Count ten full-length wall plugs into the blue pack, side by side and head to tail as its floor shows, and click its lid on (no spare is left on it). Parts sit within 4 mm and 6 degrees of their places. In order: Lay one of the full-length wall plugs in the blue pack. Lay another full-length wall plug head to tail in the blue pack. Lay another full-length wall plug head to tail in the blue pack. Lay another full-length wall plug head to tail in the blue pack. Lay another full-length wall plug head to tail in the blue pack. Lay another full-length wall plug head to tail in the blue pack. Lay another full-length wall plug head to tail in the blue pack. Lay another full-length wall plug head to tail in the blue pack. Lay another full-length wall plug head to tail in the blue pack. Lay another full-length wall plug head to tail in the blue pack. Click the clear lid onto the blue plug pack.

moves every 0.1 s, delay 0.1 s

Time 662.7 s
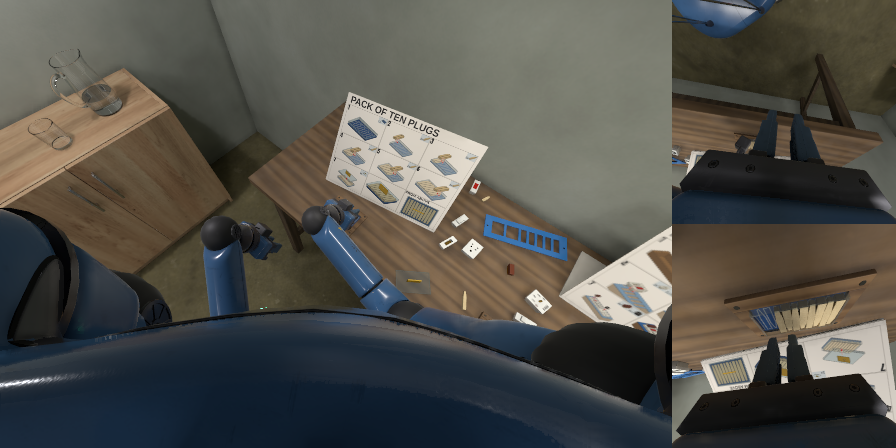C564 R518687354547571552426500567014e541646261 L458676319524593527426500567022e454647228

R537475487500499500500
R544479484499499501500
R546483484498498501500
R547485485498498501500
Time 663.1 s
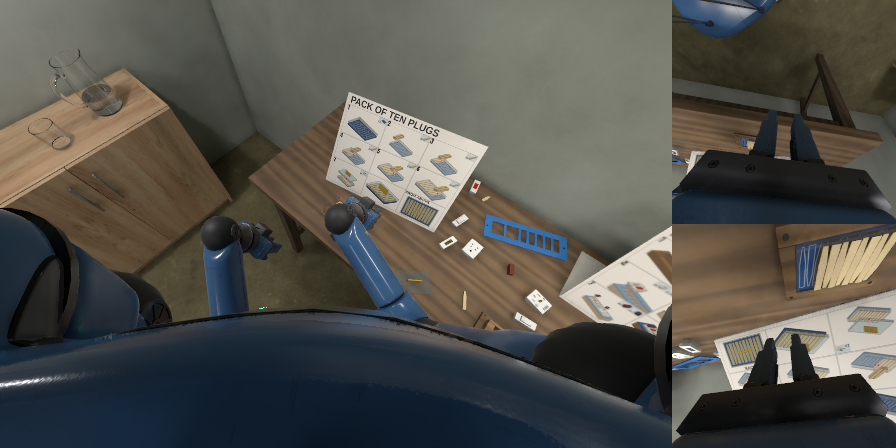C564 R535677348545573552425500566022e549649253 L458676319524593527426500567022e453647228

R548486485499498501500
R548487486499498501500
R548488487498498501500
R548489489
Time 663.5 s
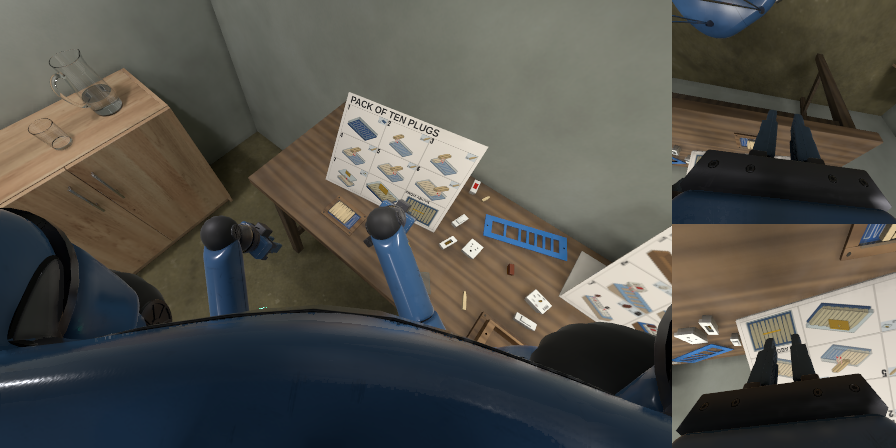C564 R553671342542575552423499563022e557651241 L458676319524593527426500567022e453647228

R549490491498499500500
R550492493498498501500
R551494496498498501500
R551496500499498501500
